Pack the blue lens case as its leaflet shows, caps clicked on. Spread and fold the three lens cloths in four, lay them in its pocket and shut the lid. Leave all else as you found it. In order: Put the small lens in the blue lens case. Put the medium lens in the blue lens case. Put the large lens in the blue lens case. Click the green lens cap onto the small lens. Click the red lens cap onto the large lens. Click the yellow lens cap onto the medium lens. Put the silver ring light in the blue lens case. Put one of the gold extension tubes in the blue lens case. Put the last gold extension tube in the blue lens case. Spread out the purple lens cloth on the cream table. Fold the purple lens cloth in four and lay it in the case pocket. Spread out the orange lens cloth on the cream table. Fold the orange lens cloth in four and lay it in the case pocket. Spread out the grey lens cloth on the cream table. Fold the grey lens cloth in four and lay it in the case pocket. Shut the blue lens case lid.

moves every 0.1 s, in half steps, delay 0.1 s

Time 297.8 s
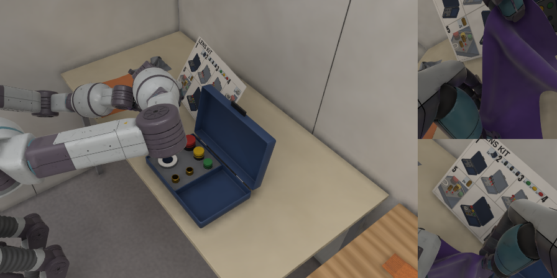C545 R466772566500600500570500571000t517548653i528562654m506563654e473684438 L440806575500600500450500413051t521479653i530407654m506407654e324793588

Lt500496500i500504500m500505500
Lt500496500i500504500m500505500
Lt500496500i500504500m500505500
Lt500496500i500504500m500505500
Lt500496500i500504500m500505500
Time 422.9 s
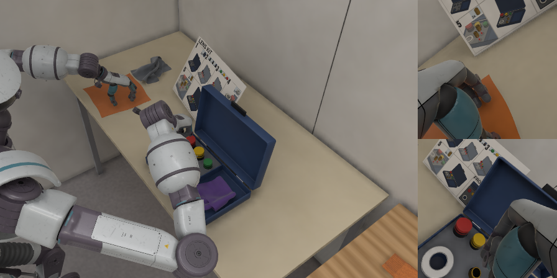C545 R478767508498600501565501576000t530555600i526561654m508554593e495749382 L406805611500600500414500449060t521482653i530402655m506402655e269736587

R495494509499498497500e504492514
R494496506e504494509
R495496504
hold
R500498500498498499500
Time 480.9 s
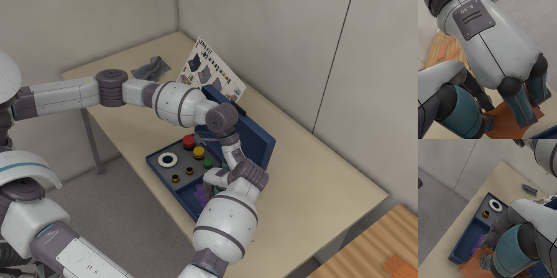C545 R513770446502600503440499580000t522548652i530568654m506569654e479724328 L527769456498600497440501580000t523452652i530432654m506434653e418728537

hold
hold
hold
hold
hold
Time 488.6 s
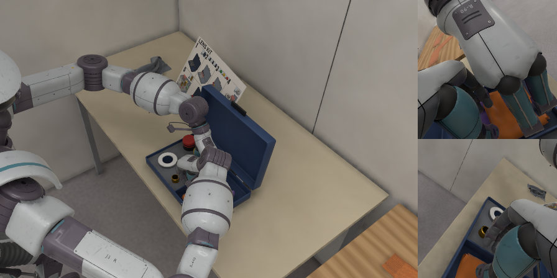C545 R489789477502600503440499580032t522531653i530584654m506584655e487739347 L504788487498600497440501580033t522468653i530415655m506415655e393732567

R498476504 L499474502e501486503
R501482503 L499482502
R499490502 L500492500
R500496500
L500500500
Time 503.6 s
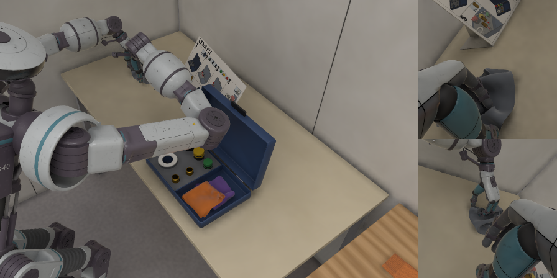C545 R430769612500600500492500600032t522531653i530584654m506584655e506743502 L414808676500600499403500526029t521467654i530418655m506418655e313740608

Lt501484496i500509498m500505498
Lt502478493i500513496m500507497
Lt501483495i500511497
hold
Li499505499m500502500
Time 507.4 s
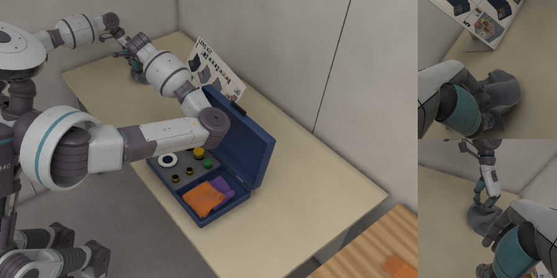C545 R430769612500600500492500600032t522531653i530584654m506584655e506743502 L411802675500600500403500523000t522448652i531432654m506436653e308738608

L477486492500492500500
L476488489498492499500
L477488488498492499500
L474488488500492500500e456488497
L474488488500492500500e459486496
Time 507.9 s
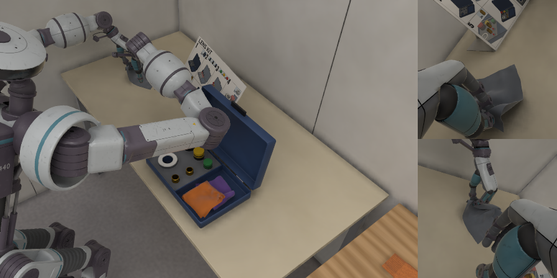C545 R430769612500600500492500600032t522531653i530584654m506584655e506743502 L405798673500600500401500516000t521448652i531432654m505436652e297737607

L478488490498492499500
L483490493498494499500
L488496493500496500500
L493496496
L496498498
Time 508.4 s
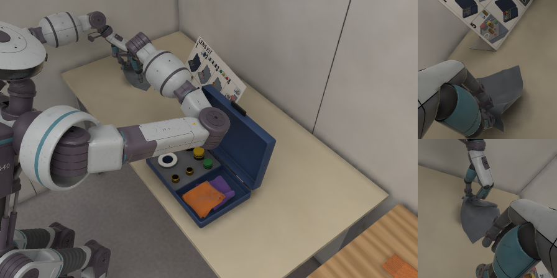C545 R430769612500600500492500600032t522531653i530584654m506584655e506743502 L400796670500600500400500510000t521448652i531432654m505436652e288735606

L498498499i498513495
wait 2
Lm501503499
hold
R499502502t500498500i500503500m500502499 L500500500500498500500
R500508509500498500500t500495500i500506500m500506499
R498514517m500506500 L497502501500496500500
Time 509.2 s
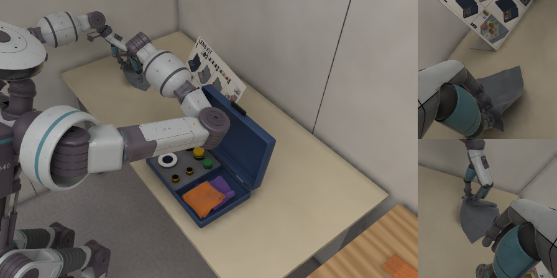C545 R430770613500600500492500600034t522530653i530585654m506585654e506743502 L400795670500600500400500509000t521448652i530432654m506436653e287734606

R495524529500496500500 L495504502500494500500
R495532538500494500500t500498500 L493506501500494500500
R493538546500492500500 L490506501500492500500
R493540551502492501500 L490506501500490500500
R493542551502492501500 L491506500500490500500
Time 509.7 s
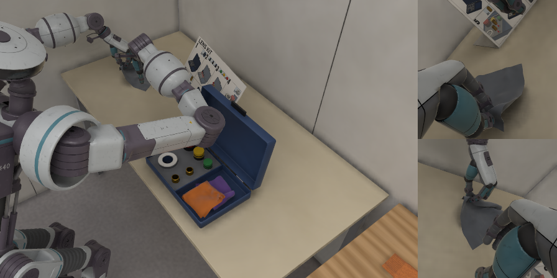C545 R429776621500600499487501599044t522526653i530590655m506590655e502746507 L398796670500600500400500504000t521448652i530432654m506436653e285735605

R493544551501492498500 L491506500500490500500
R492542553503492499500 L490506501501490498500
R493542551503492499500 L490506501501490498500
R494544549502492501500e474510527 L491506500500492500500
R493546546502492501500e474510527 L493504501500492500500
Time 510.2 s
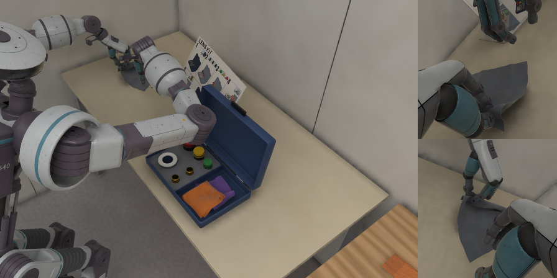C545 R427789636500600499479501598044t521526653i530590655m506590655e494750514 L396798671500600501400500494000t521448652i530432654m506436653e280735604

R494550545502494501500e473516524 L493506501500490500500
R491552541503494499500 L491506500500490500500e486494497
R492546535503496499500 L493504501500492500500e491490500
R493538526502496501500 L495502502500494500500
R498532517 L496504500500496500500
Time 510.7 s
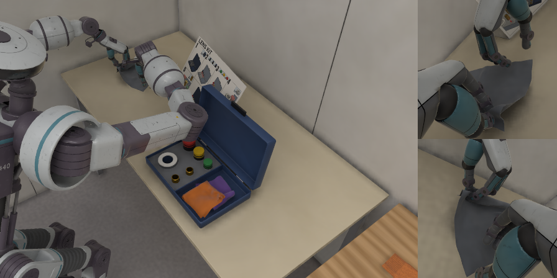C545 R425802647500600500474500596044t522526653i530590655m506590655e486753521 L394799671500600500401500486000t521448652i530432654m506436653e277734604

R498520512 L497500501500496500500
R498510508
R499502502501500498500
hold
hold
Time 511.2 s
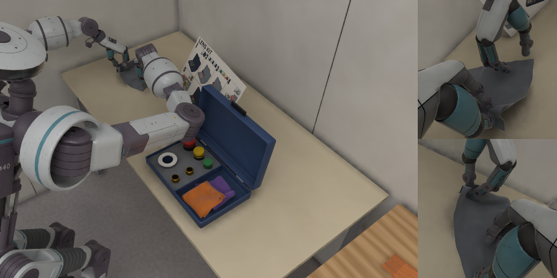C545 R425806649500600500473500596044t521526653i530590655m506590655e484756523 L393800671500600500401500483000t521448652i530432654m506436653e276734603

hold
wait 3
L500502500
hold
hold
hold
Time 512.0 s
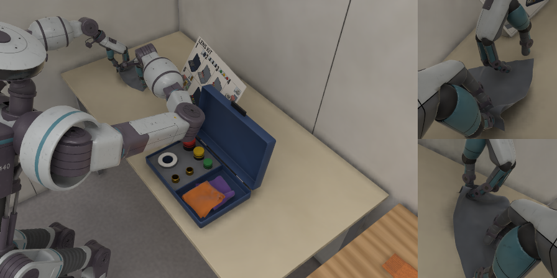C545 R425806649500600500473500596044t521526653i530590655m506590655e484756523 L393800671500600500401500483000t521448652i530432654m506436653e276734603

R495504497
R489508494
R487510491
R489508492
R492510493
R495512497
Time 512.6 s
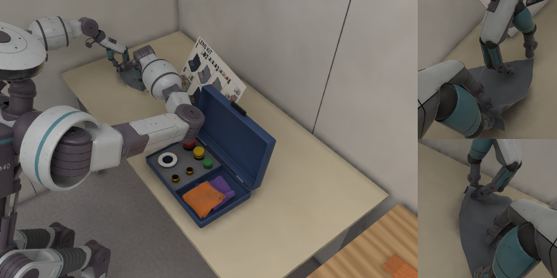C545 R423807648500600500473500596044t522526653i530590655m506590655e484757522 L393800671500600500401500483000t521448652i530432654m506436653e276734603

hold
R500504500
hold
R500500500
hold
R500502500
R500506500
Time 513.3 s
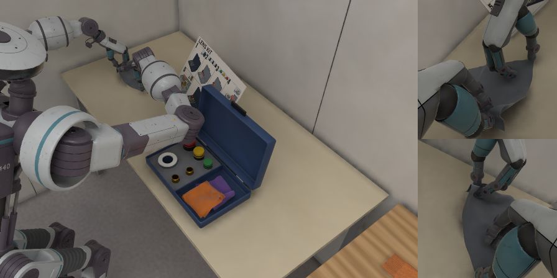C545 R422809647500600500473500596044t521526653i530590655m506590655e483758522 L393800671500600500401500484000t521448652i530432654m506436653e276734603

R500508500
R500508500
Ri500501500
L499500502
hold
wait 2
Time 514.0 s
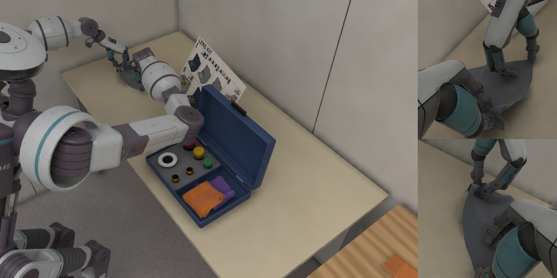C545 R422810647500600501473499596044t521525653i530589654m506590654e483758522 L393800671500600500401500483000t521448652i530432654m506436653e276734603

Rt500503500i500498500m500497500
Rt500507500i500494500m500493500
Rt500510500i500491500m500490500
Rt500511500i500489500m500489500
Rt500509500i500496500m500495500
Rt500503500i500496500m500496500
Rt500503500i500497500
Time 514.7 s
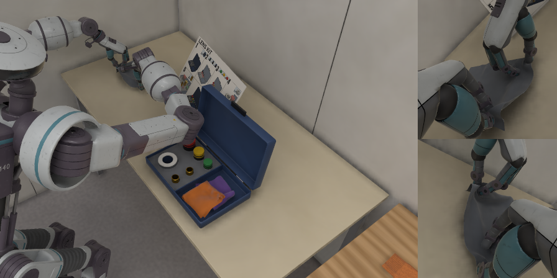C545 R422809647500600500473500596022t521536653i530579654m506578654e483758522 L393800671500600500401500483000t521448652i530432654m506436653e276734603

Rt500503499
Rt501512497i500493498m500496498
Rt502520494i500489496m500493497
Rt502516495
Rt501508498i500495499
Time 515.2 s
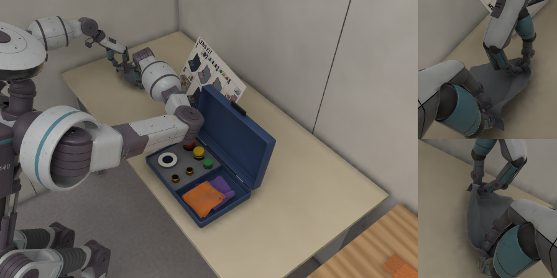C545 R421810647500600500473500596004t522547651i530571652m506573653e483758522 L393800671500600500401500483000t521448652i530432654m506436653e276734603

R501504498t500503500i500498500m500499501
Rt500501500i500499500
Rt500499500i500499500
Rt500497501i500500501m500500501
Rt500502500i500497500m500499500
Rt501509497i500493498m501497499
Rt501513495i500491497m501495498
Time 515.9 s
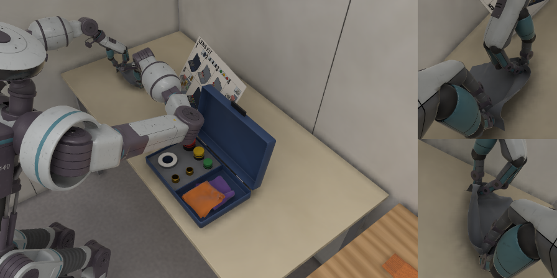C545 R422810647500600500473500596000t522549651i530569653m506569653e483758522 L393800671500600500401500483000t521448652i530432654m506436653e276734603

hold
Rt501512496
hold
hold
R500506500t502512496i499490497m500498500
hold
hold
Rt502514495i500489496m500497499
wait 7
R501498498 L500494500
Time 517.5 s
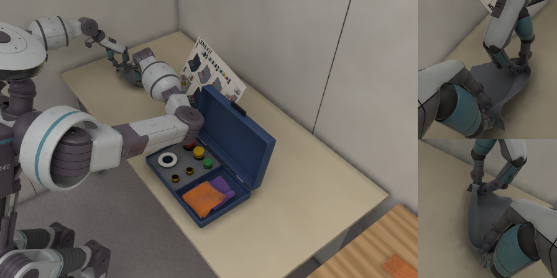C545 R422810647500600501473500596000t522551651i530568653m506564652e483758522 L393800671500600500401500483000t521448652i530432654m506436653e276734603

R501490498 L501486498500498500500
R504476497 L499478497
R505462496 L497470496500498500500
R505454496 L497464494500496500500
R505454496 L498462492
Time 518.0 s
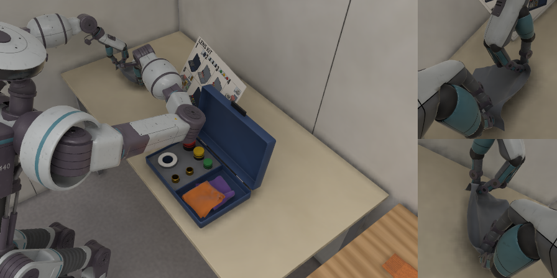C545 R422805647500600500473500596000t522551651i530568654m506565652e484757521 L393795671500600500402500482000t521448652i530432654m506436653e275732603

R506452497500498500500 L495462493500496500500
R506452497e512472502 L496460491
R506452497 L496460491500496500500
R507452495 L495460493
R507452495 L495460493498496499500e488480498
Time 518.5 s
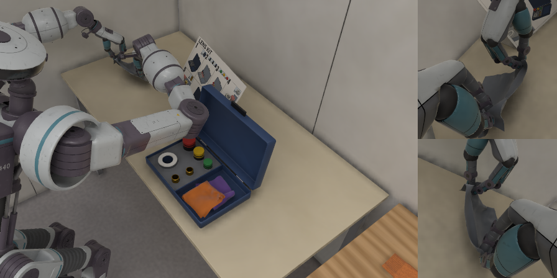C545 R424791646500600501472499596000t522551651i530569654m506565652e487750522 L392784668500600501402500478000t521448652i530432654m506436653e271728603

R506452497499498502500 L496458491498496499500e488478498
R506452497 L496460491e489478499
R507452495 L493462492499496502500
R507454495 L495460493
R506452497498498499500 L496460491500496500500
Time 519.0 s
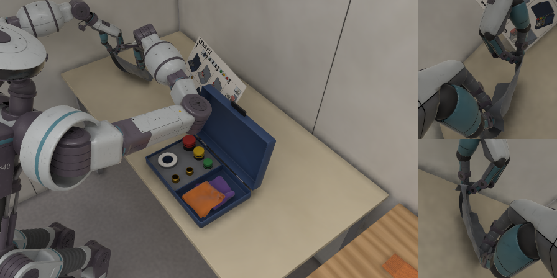C545 R426778644499600501471499596000t522551651i530569654m506565652e490745522 L390773666500600500403500475000t521448652i530432654m506436653e268722602

R506452497 L496460491
R506450497t502514495e508470502 L498458492500498500500
R506454494e509470500 L498460495500498500500
R507452495 L498460495
R508454493i499488496m500497499 L499460493500498500500
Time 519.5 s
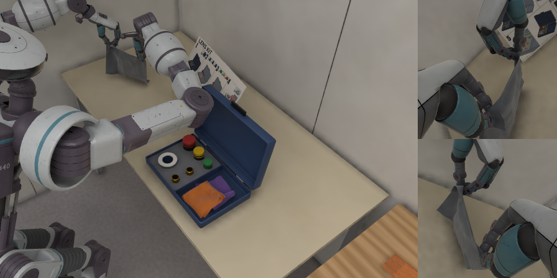C545 R427765643500600500470500596000t522551651i530569654m506565653e492738523 L390762663500600501404500473000t521448652i530432654m506436653e266718602

R507452492 L499460493
R507452492t502514495 L498460495497498501500
R507454492i499487495m500496498 L500460496
R507460492t502514495 L502464496500498500500e500482500
R506466494 L502470496e498484499
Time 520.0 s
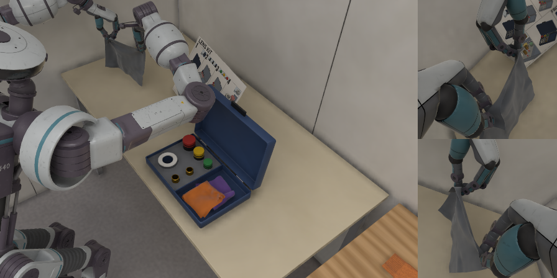C545 R429752641499600500470500596000t522552651i530569654m506565653e493732523 L390751662500600500404500471000t521448652i530431654m506436653e266715602

R505476496 L499478497e500490500
R504486497t502515494 L498486499e500496500
R504492500 L499492502e500496500
Le500498500
R503500499
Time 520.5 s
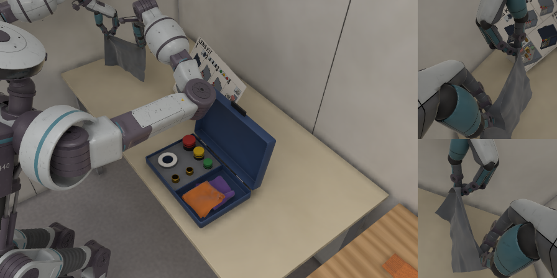C545 R429747641499600500470500596000t522552651i530569654m506565653e493728523 L390746661500600500404500471000t521448652i530431654m506436653e266712602

hold
hold
hold
hold
hold
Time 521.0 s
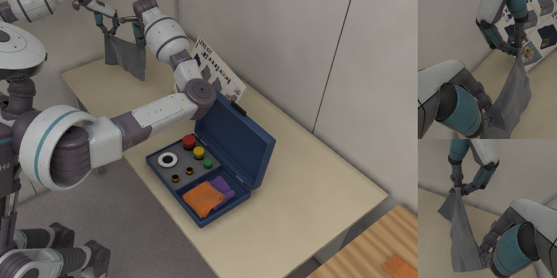C545 R429747640499600500470500596000t522552651i530569654m506565653e493728523 L390746661500600500404500471000t521448652i530431654m506436653e267712602

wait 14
Rt502514495
hold
hold
Rm500495498
hold
hold
Ri499486495m501495498
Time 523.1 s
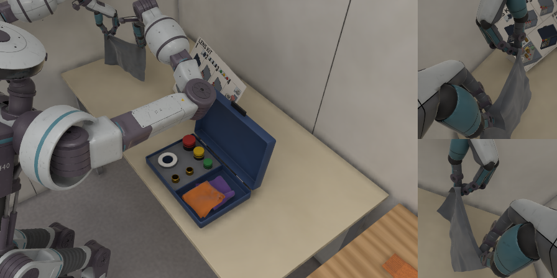C545 R430747640500600500470500596000t522553651i530568654m506564653e493728523 L390746661500600500404500471000t521448652i530431654m506436653e267712602

hold
hold
Rt502515495
Rm500495498
Rt502515494m500494498
Ri499485494
Rt502515494
Rm501494497
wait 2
B498500496
B493501485
B485502468
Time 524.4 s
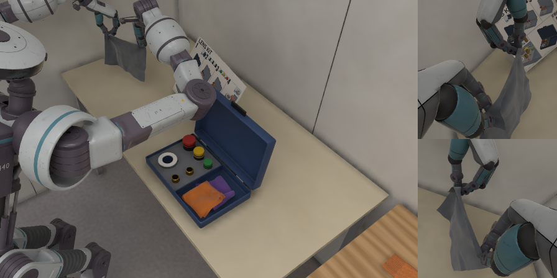C545 R431747640500600500471500596000t521554652i529568655m506564654e494728523 L391747661500600500404500471000t521448652i530431654m506436653e267712602

B477503452
B471504441
B468505434
B467506431
B468506433
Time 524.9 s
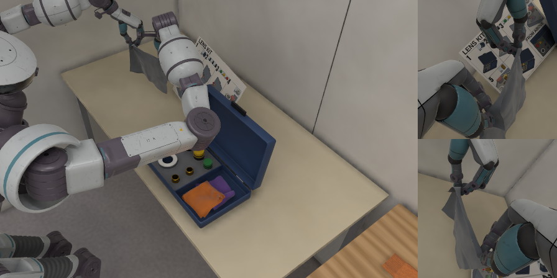C545 R459747608499600500491500600000t521554652i529568655m506564654e497728486 L424746636500600500400500491000t521448652i530431654m506436653e288712605

B472505440
B477503450
B483502464
B491501480
hold
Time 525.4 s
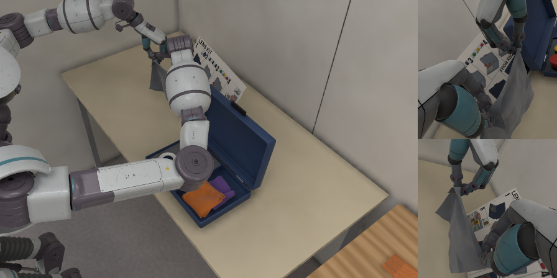C545 R478746575499600501510500600000t521554652i529568655m506564654e492728444 L450746609500600501401500510000t521448652i530431654m506436653e312712604

hold
hold
hold
hold
hold
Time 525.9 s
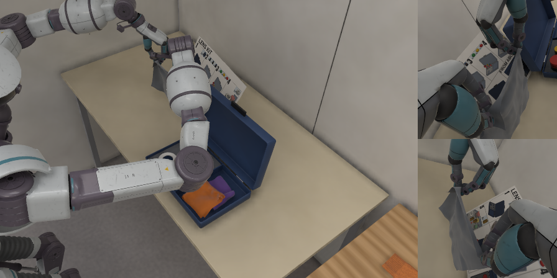C545 R479747576499600500510500599000t521554652i529568655m506564654e491728443 L450747610500600500401500510000t521448652i530431654m506436653e313712604

hold
hold
hold
R500500500 L500500500
hold
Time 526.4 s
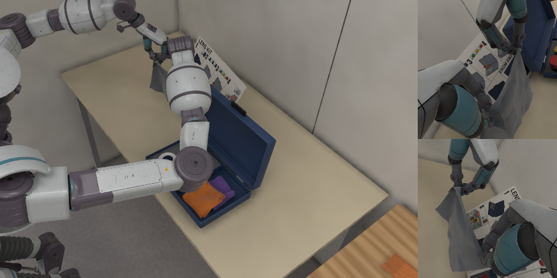C545 R479747575499600500510500599000t521554652i529568655m506564654e491728442 L450747610500600500401500510000t521448652i530431654m506436653e313712604

hold
hold
hold
hold
hold
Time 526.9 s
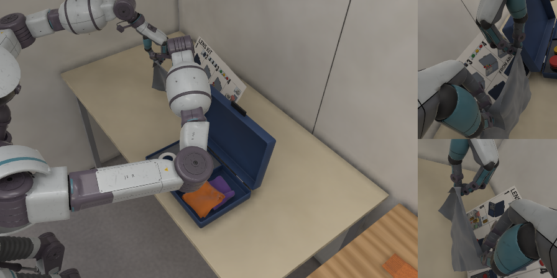C545 R479747575499600500510500599000t521554652i529568655m506564654e491728442 L450747610500600500401500510000t521448652i530431654m506436653e313712604

hold
hold
hold
hold
hold
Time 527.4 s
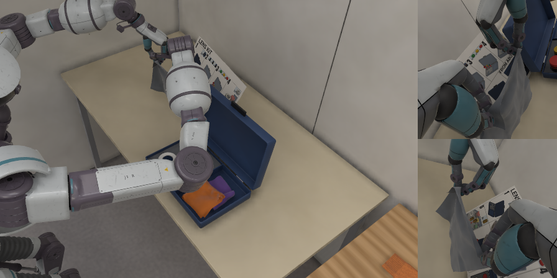C545 R479747575499600500510500599000t521554652i529568655m506564654e491728442 L450747609500600500401500510000t521448652i530431654m506436653e313712604

hold
hold
hold
hold
hold
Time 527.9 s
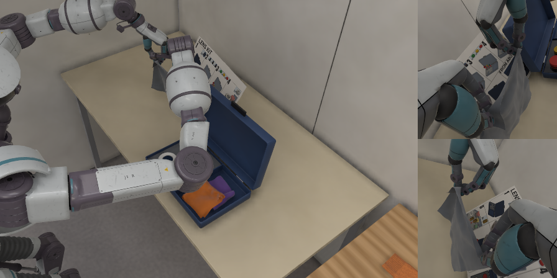C545 R479747575499600500510500599000t521554652i529568655m506564654e491728442 L450747609500600500401500510000t521448652i530431654m506436653e313712604

hold
hold
R503502506500502500500 L503504506500502500500
R507502515 L507508513
R512506525500504500500 L511512522500504500500
R515508531500506500500 L514516528500506500500
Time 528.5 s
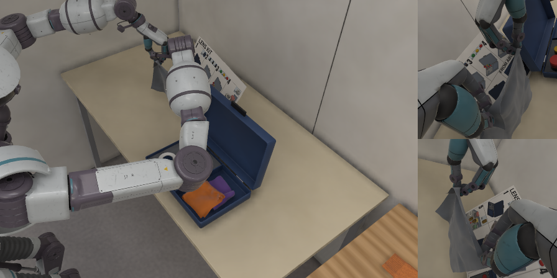C545 R479747577499600500511500599000t521554652i529568655m506564654e491728444 L451747611500600500401500511000t521448652i530431654m506436653e314712604

R515512535501508498500 L517522532500506500500
R516518534501506498500 L517526532500506500500
R511528529501504498500 L514530528
R508534523 L513536523500502500500
R503540511 L509540516
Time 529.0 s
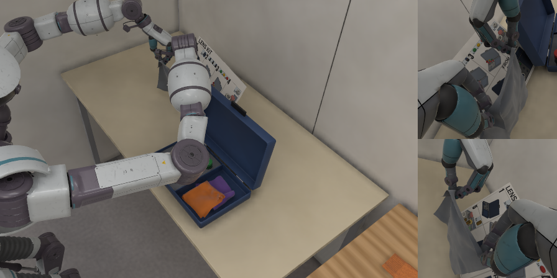C545 R483751585500600500516500599000t521554652i529568655m506564654e488729451 L455753619500600500401500516000t521448652i530432654m506436653e320716603

R496542503 L506542510e501512498
R488540493 L498542504e496510500
R479532484500500500500 L492540498e487512500
R471528477 L485536490
R470524475e507514474 L479530484
